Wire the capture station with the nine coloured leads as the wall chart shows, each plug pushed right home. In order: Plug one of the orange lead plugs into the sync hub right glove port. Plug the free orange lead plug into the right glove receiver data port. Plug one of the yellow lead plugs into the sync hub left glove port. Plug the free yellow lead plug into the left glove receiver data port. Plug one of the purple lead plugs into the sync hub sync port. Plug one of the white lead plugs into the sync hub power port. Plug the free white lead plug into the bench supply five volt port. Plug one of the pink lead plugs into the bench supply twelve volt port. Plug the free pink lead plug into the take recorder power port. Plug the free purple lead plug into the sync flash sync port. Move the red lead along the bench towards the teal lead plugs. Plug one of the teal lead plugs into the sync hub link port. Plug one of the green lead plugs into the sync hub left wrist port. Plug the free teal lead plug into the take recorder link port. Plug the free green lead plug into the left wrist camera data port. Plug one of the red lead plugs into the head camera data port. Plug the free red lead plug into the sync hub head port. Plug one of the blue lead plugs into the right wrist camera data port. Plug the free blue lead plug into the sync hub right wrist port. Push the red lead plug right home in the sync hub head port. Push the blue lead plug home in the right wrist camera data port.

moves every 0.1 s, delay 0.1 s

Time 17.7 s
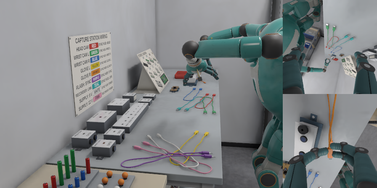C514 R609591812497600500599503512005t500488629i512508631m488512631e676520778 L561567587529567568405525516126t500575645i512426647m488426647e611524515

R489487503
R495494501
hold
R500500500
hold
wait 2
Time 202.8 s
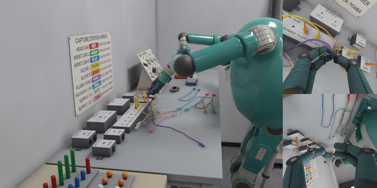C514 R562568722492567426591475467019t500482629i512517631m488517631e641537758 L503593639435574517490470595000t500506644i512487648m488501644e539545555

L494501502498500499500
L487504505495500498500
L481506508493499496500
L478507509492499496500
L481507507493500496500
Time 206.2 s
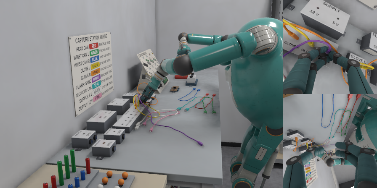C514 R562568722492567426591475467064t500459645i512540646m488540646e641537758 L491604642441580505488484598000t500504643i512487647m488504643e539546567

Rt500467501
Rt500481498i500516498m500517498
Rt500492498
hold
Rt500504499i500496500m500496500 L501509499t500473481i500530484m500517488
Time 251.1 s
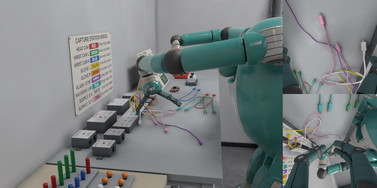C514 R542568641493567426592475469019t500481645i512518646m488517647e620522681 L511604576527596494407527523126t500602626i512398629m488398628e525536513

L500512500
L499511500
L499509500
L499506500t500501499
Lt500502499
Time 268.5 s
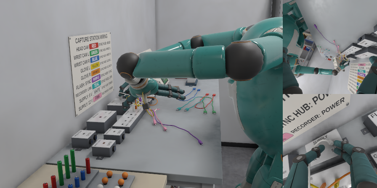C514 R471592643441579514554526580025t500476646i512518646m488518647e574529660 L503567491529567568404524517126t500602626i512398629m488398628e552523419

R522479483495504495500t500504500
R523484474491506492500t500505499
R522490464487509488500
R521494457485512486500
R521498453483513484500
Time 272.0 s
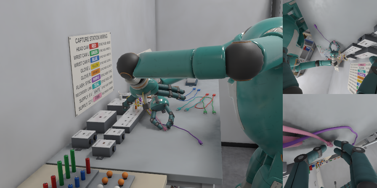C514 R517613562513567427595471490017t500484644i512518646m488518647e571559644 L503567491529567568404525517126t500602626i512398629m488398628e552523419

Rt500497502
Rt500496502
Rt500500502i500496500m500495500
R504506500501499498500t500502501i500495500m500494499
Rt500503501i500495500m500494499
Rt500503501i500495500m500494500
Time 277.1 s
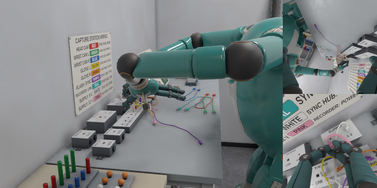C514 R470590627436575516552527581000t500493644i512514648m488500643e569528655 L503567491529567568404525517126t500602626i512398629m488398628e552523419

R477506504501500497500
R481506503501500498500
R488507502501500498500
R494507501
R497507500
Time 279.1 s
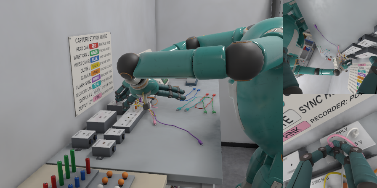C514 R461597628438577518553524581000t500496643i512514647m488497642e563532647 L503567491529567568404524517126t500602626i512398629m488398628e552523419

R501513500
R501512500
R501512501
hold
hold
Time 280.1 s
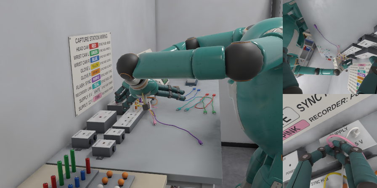C514 R461598628439577518554523581000t500492643i512514647m488503643e563533647 L503568491530567568405525517126t500602626i512398629m488398628e552523419

R503495498t500486503i500504499m500517503 L512508519493504502500
R508491498t500494501i500503499m500512502 L519513532488507504500
R512487497t500499500m500508501 L524517543485510505500
R517481497i500501500m500505501 L527518547484511506500
R521477495498501499500t500501500e511481514 L527519547484510506500
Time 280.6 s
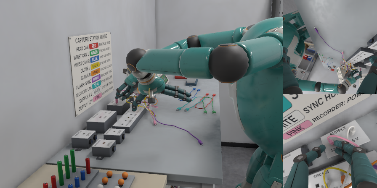C514 R467592627439577517553524581023t500480645i512518646m488522647e566529652 L513575510533582546406524526126t500602626i512398629m488398628e542526427

R526477497495504497500t500501500i500500501m500501501 L527519547483510506500
R530480500491507494500m500499500 L527519547483510506500
R533485503486510491500i500499500m500496499 L528520548484510506500
R534488506483512489500m500495499 L528519548484511506500
R536491508482513488500i500499500 L527519547483511506500
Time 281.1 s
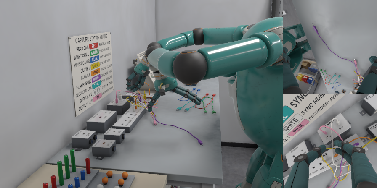C514 R484581628451587510568531566021t500481645i512518647m488520647e575520661 L527586536531595511410525536126t500602626i512398629m488398628e524531458

R536491508481514488500 L526521545484510506500
R536491508481514488500 L522523539488507504500
R536491508481514487500 L517526531492505503500
R535492508481514487500 L510529521
R534492508481514488500 L506531515
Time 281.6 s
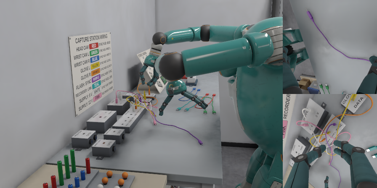C514 R504576632473596487590529533020t500481645i512518647m488518646e588517670 L536600555525596488413528542126t500602626i512398629m488398628e520537489

R533493508481513488500 L503528510
R532492508481513488500 L502523506
R531493508482514488500 L500516502
R531494508482514488500 L501511501
R532493507481514488500 L504505504500500500500
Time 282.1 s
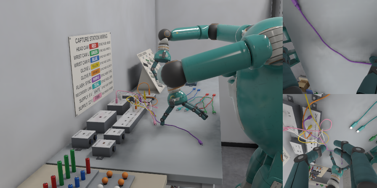C514 R522572637488591460599513500020t500481645i512518647m488518646e602516677 L537611558525596488413528542126t500602626i512398629m488398628e522543493

R532493507481514488500 L508501509
R531494508481514488500 L512500513
R530495508481513488500 L515500515
R525495506483512489500 L516500515
R518496504485511491500e516496502 L516500514
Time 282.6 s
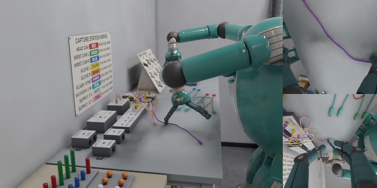C514 R539568641494574433595485474020t500481645i512518647m488518646e616514680 L543612566525596488413528542126t500601626i512398629m488398628e523544500

R511499502489507493500e509498501 L516500514
R505500501494504496500e503500500 L516500513
R501499501497502498500 L514498512
L512498509
L504493500
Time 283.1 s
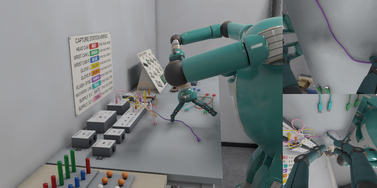C514 R542568641493566426592474469020t500481645i512518647m488518646e619514680 L552611573525596488414528542126t500601626i512398629m488398628e526545508

L493483491
L487473484
L487467481
L490469483
L492476487
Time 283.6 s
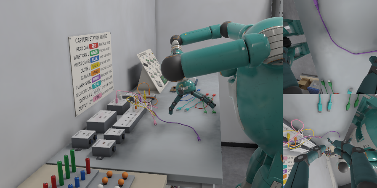C514 R542567641493567426592475469020t500481645i512518647m488518646e619514680 L546597565525596489413527542126t500601626i512398629m488398628e521537499

L495487492
hold
hold
hold
hold
R497503496 L496497494501499500500
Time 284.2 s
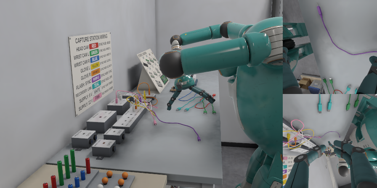C514 R542568641493567426592475469020t500481645i512518647m488518646e619514680 L545593563525596488414528542126t500601626i512398629m488398628e520535497

R493507490500499500500 L491494486504498499500
R487512482500497499500 L484491475507496497500
R482517475500496499500 L478488465509494496500
R478521468500496498500 L473485458511492496500
R475524464501496498500 L470484454513492495500
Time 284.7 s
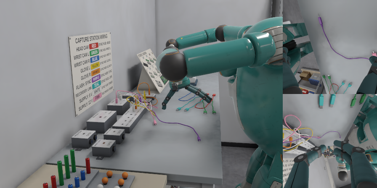C514 R533577628500567425593472475020t500481645i512518647m488518646e608521679 L535587545530595508410525537126t500601626i512398629m488398628e521533471

R474525463501496498500 L470484453513492495500
R475524464500495498500 L470484453513492495500
R478522469500495499500 L470484453513492495500
R481518474500496499500 L469484453513492495500
R487512482500498499500 L469483453513492495500
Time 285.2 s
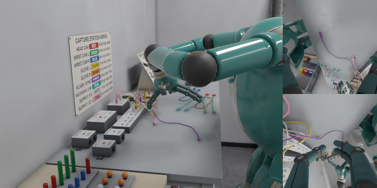C514 R522588611508567426594470482020t500481645i512518647m488518646e589532670 L520578521533588534407523530126t500601626i512398629m488398628e535529436

R493507490500499499500 L470484454513492495500
R497503496 L470484454513491495500
R499501499500499500500 L471485455513491495500
L475487461512492496500
L481491470511493496500
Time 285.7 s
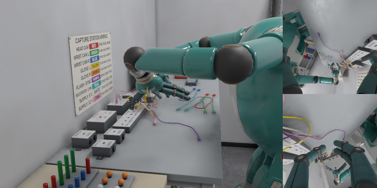C514 R520589608510567426594469484020t500481645i512518647m488518646e586534668 L506569496531574560405524520126t500601626i512398629m488398628e549525421

L488495482509495497500
L495498492506497498500
L498499497502498499500
hold
hold
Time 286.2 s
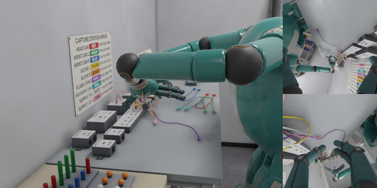C514 R520589608510567426594469484020t500481645i512518647m488518646e586534668 L503567491529567568405525517126t500601626i512398629m488398628e552525419

hold
hold
hold
L501500501
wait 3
B500502500
B500507500
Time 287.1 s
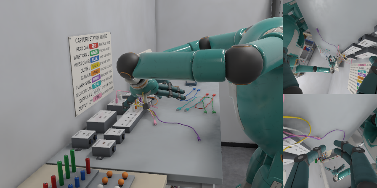C514 R520589608510567426594469484020t500481645i512518647m488518646e586534668 L503567491529567568405525517126t500601626i512398629m488398628e552525419

B500514500
B500522500
B500528500
B499531500
B499531501
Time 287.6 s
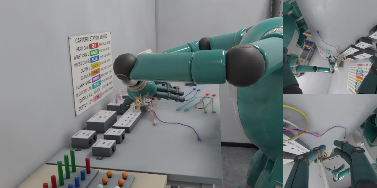C514 R518589598510567426594469484020t500481645i512518647m488518646e583534656 L500567481529567568405525517126t500601626i512398629m488398628e549525407

B500530501
B500527500
B500521500
B500515500
B500508500
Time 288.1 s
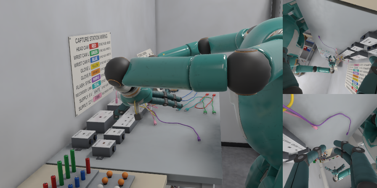C514 R514589582510567426594469484020t500481645i512518647m488518646e579534642 L497567465529567568405525517126t500601626i512398629m488398628e546525394

L501500502
hold
hold
hold
hold
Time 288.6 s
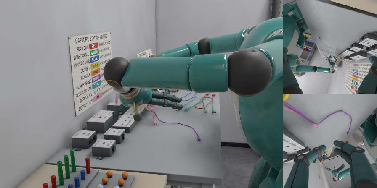C514 R514589583510567426594469484020t500481645i512518647m488518646e579534642 L497567465529567568405525517126t500601626i512398629m488398628e546525393

R497507500
R493516501
R488526501
R485532502
R487529501
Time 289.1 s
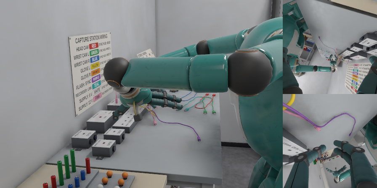C514 R510598583510567426594469485020t500481645i512518647m488518646e574540637 L497567465529567568405525517126t500601626i512398629m488398628e546525393

R491520501
R496509501
R499503500
hold
hold
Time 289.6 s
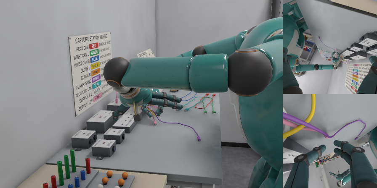C514 R507605583510567426594469484020t500481645i512518647m488518646e572543634 L497567465529567568405525517126t500601626i512398629m488398628e546525393

R501503499505501500500t500499500i500501500m500501500
R501507497509502500500
R501509495512502500500
R501511495513502499500
R500510497509502499500
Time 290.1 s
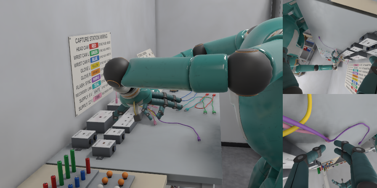C514 R507609582508578438593472477021t500480645i512518647m488519646e571540635 L497567465529567568405525517126t500601626i512398629m488398628e546525393

R500510498505501500500
R500508499
R500506500
hold
hold
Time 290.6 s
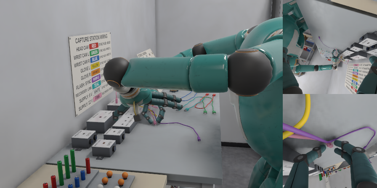C514 R507613581507581442593474475020t500481645i512519647m488519646e571540634 L497567465529567568405525517126t500601626i512398629m488398628e546525393

R502504500
hold
R503504501t500498501
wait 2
Rt500502501i500496500m500496500
Rt500503501i500495500m500495500
R502504500t500504501i500495500
R502504500t500504501i500495500m500495500
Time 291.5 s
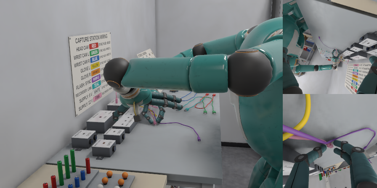C514 R507613581506581441593474475014t500485645i512515647m488515647e571540634 L497568465529567568405525517126t500601626i512398629m488398628e546525393

Rt500504501i500494500m500495500
Rt500504500i500494500m500495500
Rt500499500i500499499m500495500
Rm500494500
Rm500494500
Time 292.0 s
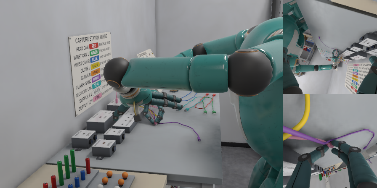C514 R508613581507581441593474475007t500488646i512512647m488510647e571540634 L497567465529567568405525517126t500601626i512398629m488398628e546525393

Rm500494500
Rm500493499
Rm500492499
Rm500497499
Rt500512495i500491497m500490495
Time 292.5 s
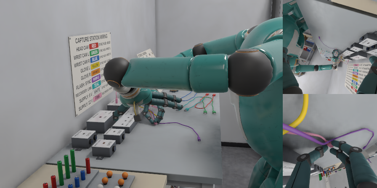C514 R508613581507581441593474475006t500486646i512512646m488506647e571540634 L497567465529567568405525517126t500601626i512398629m488398628e546525393

Rt500523488i500482492m500482490
Rt500530482i500477488m500476486
Rm500482489
R501499500t500525484m500485491
R501495500t500524485
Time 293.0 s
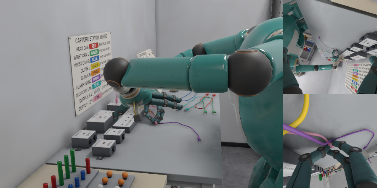C514 R508613581507581442593474475000t500493643i512512646m488496643e571540634 L497567465529567568405525517126t500601626i512398629m488398628e546525393

R501487500502499501500t500522487i500477490m500487493
R501480499503498502500t500517491i500482492m500492495
R502479497506494505500t500511495i500486495m500496498
R503480496510490508500t500509496i500488495m500497499
R504480495514487511500
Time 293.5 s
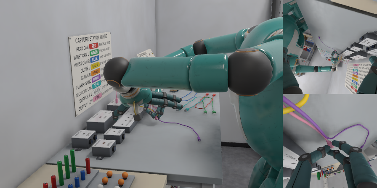C514 R508605581506585448596481480000t500492644i512513647m488498643e572532637 L497567465529567568405525517126t500601626i512398629m488398628e546525393

R505482494516486513500i500487495
R505483493516485513500
R505483494516485513500
R505483494517485513500
R504483494517484513500
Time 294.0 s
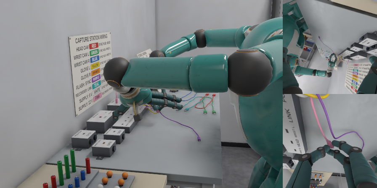C514 R511595578493597475599509506000t500492644i512513647m488498644e572519638 L497567465529567568405525517126t500601626i512398629m488398628e546525393

R499483495517484513500
R491484497516485513500
R478485501516485513500e488486489
R466486505516485513500e485488486
R456486508516485513500e484492485
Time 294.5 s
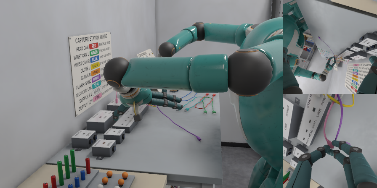C514 R502585578468595502585529543000t500492644i512513647m488498644e567511633 L497567465529567568405525517126t500601626i512398629m488398628e546525393

R452487509516485513500e484496485
R452489510516486513500t500512494i500486494m500494497e486499486
R454493510515487513500t500515492i500483493m500492495e487502486
R458503509512489511500t500518490i500481491m500489494e488507488
R463512509510491509500t500520488i500479490m500488493e489512489
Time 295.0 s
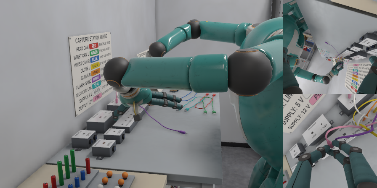C514 R477580582446583514565531569000t500492644i512513647m488497643e559511624 L497567465529567568405525517126t500601626i512398629m488398628e546525393

R469519509508493507500t500522487i500476489m500486492
R475518507506494505500t500525484i500474487m500484490
R484516505504496503500
R490510503502498503500t500522486i500476488m500487492
R495505502501499502500t500517491i500480491m500491495
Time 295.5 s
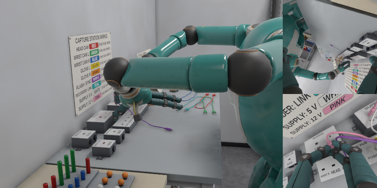C514 R463589586435575517553528580000t500494643i512513647m488496643e555519620 L497567465529567568405525517126t500601626i512398629m488398628e546525393

Rt500511495i500485494m500496498
R500500500t500509496i500487495m500497499
Rm500496498
R499500500i500486495
R495502501502500502500
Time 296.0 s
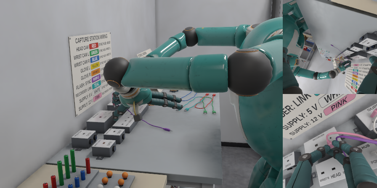C514 R462589586435574516553528580000t500492644i512513647m488497644e555519620 L497567465529567568405525517126t500601626i512398629m488398628e546525393

R489505502504500505500
R483509504505500507500
R480509506507499509500
R484509505506499508500
R490509502504500505500
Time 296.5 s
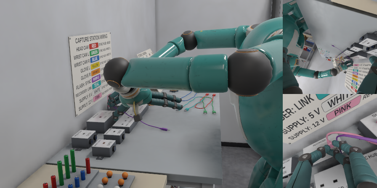C514 R455593588427564522549527583000t500492644i512513647m488497644e552526615 L497567465529567568405525517126t500601626i512398629m488398628e546525393

R495508501
R499508500
R500506500
R500506500
R500504500
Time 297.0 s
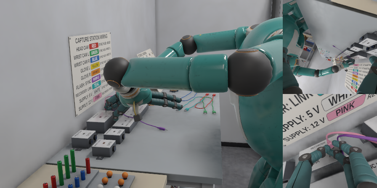C514 R453597588425562524548527583000t500492644i512513647m488497644e552529613 L497567465529567568405525517126t500601626i512398629m488398628e546525393

R500503500
hold
R500502500t500512494i500485494m500494497
Rt500515492i500482492m500492495
Rt500518490i500480491m500489494
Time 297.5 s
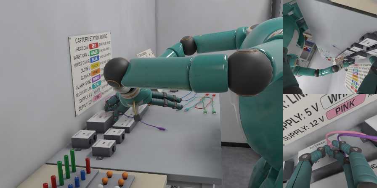C514 R453597588425561524548527583000t500492644i512513647m488497644e552529613 L497567465529567568405525517126t500601626i512398629m488398628e546525393

Rt500523486i500475488m500485491
R500503500t500528482i500472485m500482489
R499504500t500529480i500470484m500482488
R499506500m500482488
R500509500
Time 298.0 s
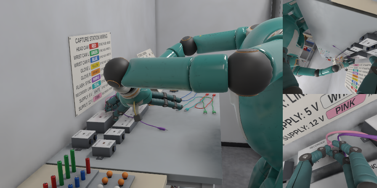C514 R452598588425561524548527583000t500494643i512513647m488495643e551530613 L497567465529567568405525517126t500601626i512398629m488398628e546525393

R500511501
R500512501
R500514501
R500515501
hold
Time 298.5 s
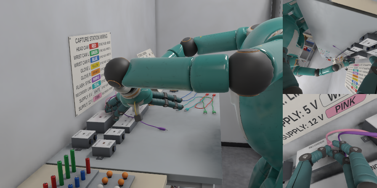C514 R452600588424561524548527584000t500495642i512513647m488495642e552532612 L497568465529567568405525517126t500601626i512398629m488398628e546525393

hold
hold
R500505500t500526482i500470484m500484489
R500499499t500517490i500479490m500494495
R500499499t500500499i500494496m500511501
